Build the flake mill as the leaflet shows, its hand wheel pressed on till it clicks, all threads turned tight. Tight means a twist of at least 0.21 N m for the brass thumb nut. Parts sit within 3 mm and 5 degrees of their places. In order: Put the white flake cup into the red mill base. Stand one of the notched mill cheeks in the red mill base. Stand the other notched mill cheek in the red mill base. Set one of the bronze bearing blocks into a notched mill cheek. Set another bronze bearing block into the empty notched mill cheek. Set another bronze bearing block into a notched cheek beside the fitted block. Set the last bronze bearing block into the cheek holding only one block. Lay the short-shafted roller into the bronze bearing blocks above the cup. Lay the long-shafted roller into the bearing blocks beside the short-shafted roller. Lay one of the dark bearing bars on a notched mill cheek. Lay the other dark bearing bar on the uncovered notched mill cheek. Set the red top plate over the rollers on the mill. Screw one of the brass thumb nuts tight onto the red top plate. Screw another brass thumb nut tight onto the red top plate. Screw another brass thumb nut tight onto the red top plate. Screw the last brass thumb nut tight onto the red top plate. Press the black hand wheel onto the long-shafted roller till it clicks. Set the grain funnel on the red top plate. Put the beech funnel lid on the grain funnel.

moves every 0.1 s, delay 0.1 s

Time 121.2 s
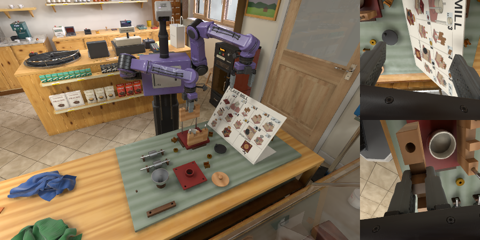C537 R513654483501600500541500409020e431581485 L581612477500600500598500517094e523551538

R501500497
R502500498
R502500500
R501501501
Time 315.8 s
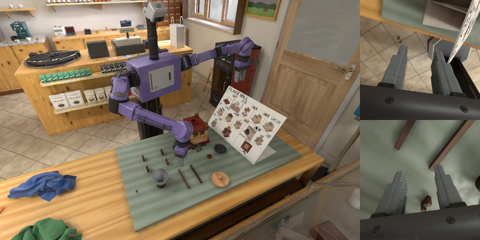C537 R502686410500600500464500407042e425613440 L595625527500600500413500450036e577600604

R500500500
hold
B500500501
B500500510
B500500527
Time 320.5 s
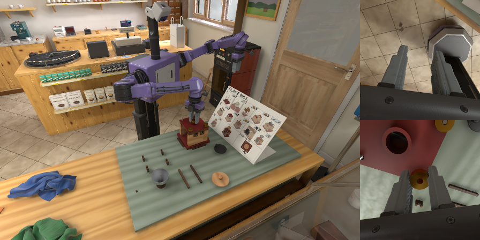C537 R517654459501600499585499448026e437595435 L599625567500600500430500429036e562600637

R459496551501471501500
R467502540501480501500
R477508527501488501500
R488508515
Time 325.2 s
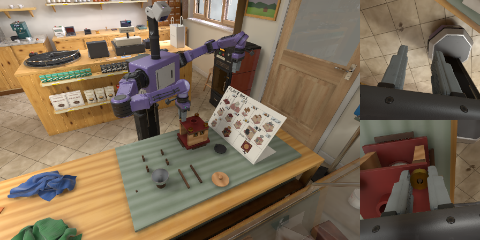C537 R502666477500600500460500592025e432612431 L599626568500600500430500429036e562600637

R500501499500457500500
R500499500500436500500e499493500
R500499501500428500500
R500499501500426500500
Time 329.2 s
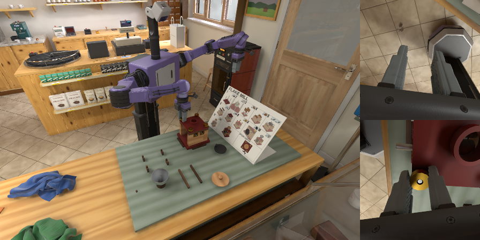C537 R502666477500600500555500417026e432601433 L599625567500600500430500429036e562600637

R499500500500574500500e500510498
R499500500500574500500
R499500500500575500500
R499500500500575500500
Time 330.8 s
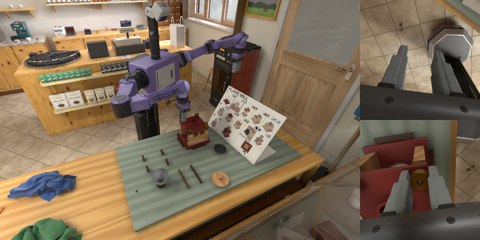C537 R502666477500600500461500592026e432613431 L599625567500600500430500429036e562600637

R500500500500503500500
hold
hold
hold
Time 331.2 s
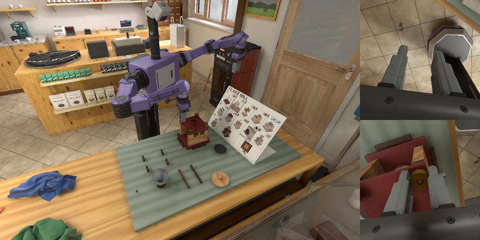C537 R502666477500600500470500595026e432613431 L599625567500600500430500429036e562600637

R500500500500476500510
R500500500500453500508
R500500500500434500500
R500499500500428500500
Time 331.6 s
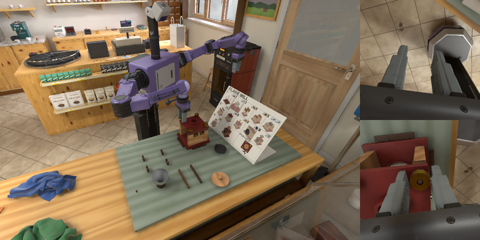C537 R502667477500600500443500582034e432612431 L599625567500600500430500429036e562600637

R499499500500426500500
R499500500500425500500e500493501
R499500500500425500500
R500500500500425500500
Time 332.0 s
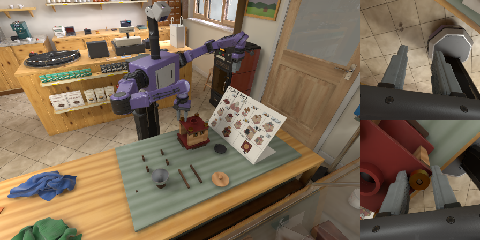C537 R502666477500600500401500513034e432609431 L599625567500600500430500429036e562600637

R500500500500425500500
R500499500500425500500
R500499500500425500500
R500499500500425500500
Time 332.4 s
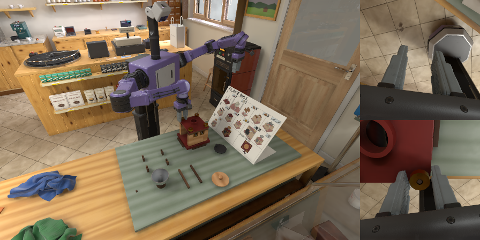C537 R502666477500600500425500434034e432606432 L599625567500600500430500429036e562600637

R500500500500425500500
R500500500500426500500e500496501
R500500500500426500500
R500499500500426500500
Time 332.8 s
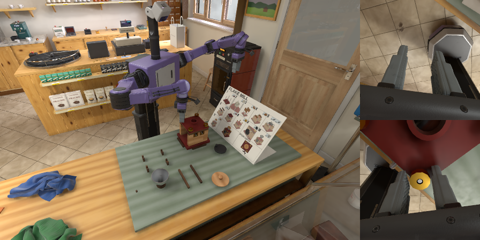C537 R502666477500600499499499400034e432603432 L599625567500600500430500429036e562600637

R500499499500425500500
R500500500500425500500
R500500500500425500500
R500500500500425500500
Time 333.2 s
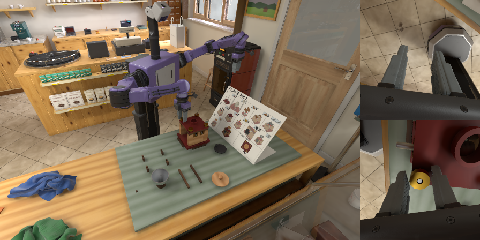C537 R502666477500600499574499433034e432601433 L599625567500600500430500429036e562600637

R500500500500425500500
R500500500500425500500
R500500500500426500500e499495501
R500499500500426501500
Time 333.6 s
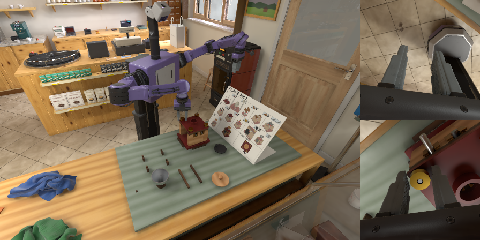C537 R502666477501600500599499512034e432598433 L599625567500600500430500429036e562600637

R500499500500426501500
R500500500500429500500
R500500500500448500500
R499500500500475500466
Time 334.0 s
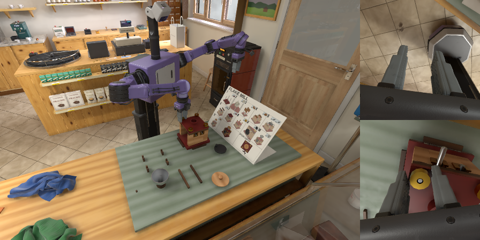C537 R502666477500600500559500581034e432596434 L599625567500600500430500429036e562600637

R499500500500513500500
R500500500500544500500e500507498
R500500500500564500500
R500500499500572500500
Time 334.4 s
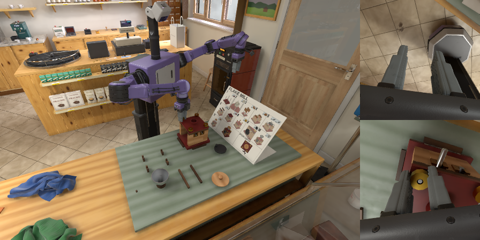C537 R502666477500600500570500572025e432596434 L599626567500600500430500429036e562600637

R500500499500574500500
R500500499500575500500
R500500499500575500500
R500500499500575500500
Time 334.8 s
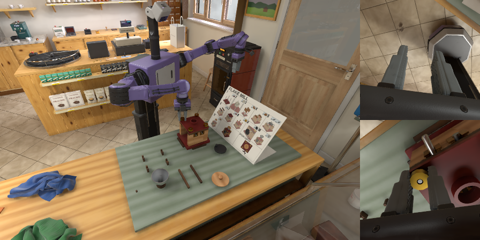C537 R502666477500600500600500497025e432598433 L599625568500600500430500429036e562600637

R500500499500575500500e501509498
R500500499500575500500
R499500499500575500500
R499500499500575500500
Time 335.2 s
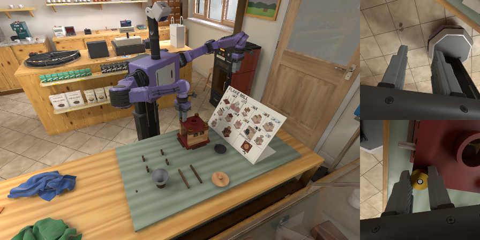C537 R502666477500600500564500423025e432601433 L599625567500600500430500429036e562600637

R499500500500575500500
R499500500500575500500
R499500500500575500500e500510498
R499500500500575500500
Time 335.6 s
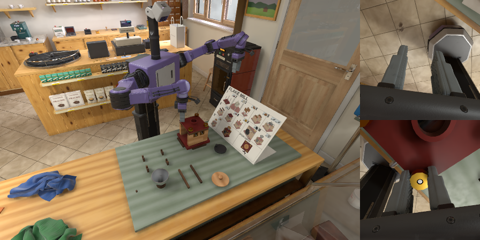C537 R502666477500600500484500401025e432603432 L599626567500600500430500429036e562600637

R499500500500574500500
R499500500500574500500
R499500500500575500500
R499500500500575500500
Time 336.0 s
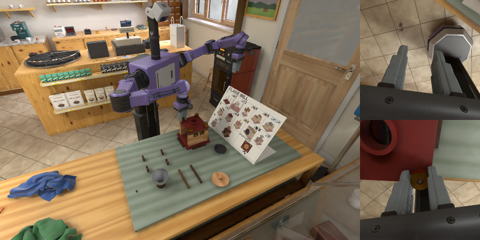C537 R502666477500600500416500446025e432606432 L599626567500600500430500429036e562600637

R500500500500575500500e500512498
R500500500500575500500
R500500500500575500500
R500500500500575500500
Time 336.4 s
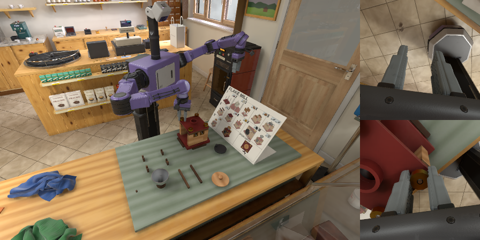C537 R502666477500600500404500527025e432609431 L599625567500600500430500429036e562600637

R500500500500575500500
R500500500500571500500
R500500500500551500500
R500500500500528500500
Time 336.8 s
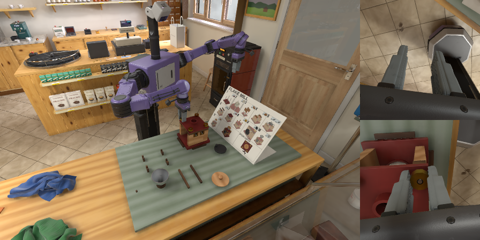C537 R502667477500600500455500589025e432612431 L599625567500600500430500429036e562600637

hold
hold
hold
hold
R500500500500477500510
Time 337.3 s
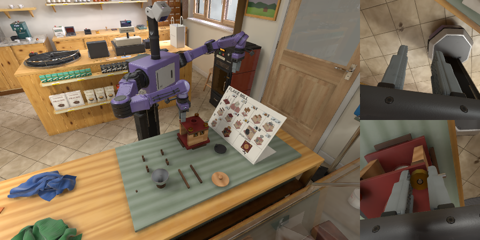C537 R502667477500600500469500595025e432613431 L599625567500600500430500429036e562600637

R500500500500453500509
R500500500500434500500
R499500500500427500500
R500499500500426500500e499493500
